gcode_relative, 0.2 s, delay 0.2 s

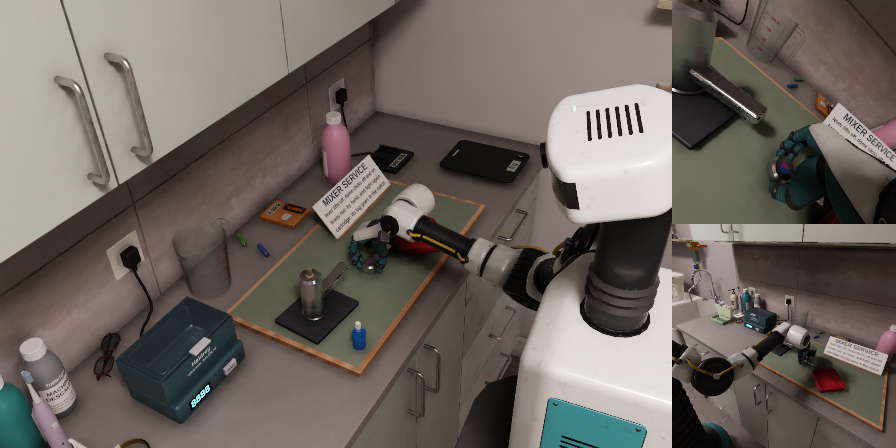R 521 -513 30, 1 0 -100, 100 -8 1, 31, tips 15 22 124, 24 68 125, 6 68 125, -10 43 56, -22 41 51. Base. Camera -9 564 1022, 40 -71 -59, -89 -45 -7

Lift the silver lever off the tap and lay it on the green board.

G91 G1 X1.2 Y0.3 Z1.5 A0.0 B0.0 C0.5 S33.8
M100 (thumb) -1.0 -13.0 2.0
M100 (index) 1.1 7.3 1.1
M100 (middle) 0.0 6.3 1.1
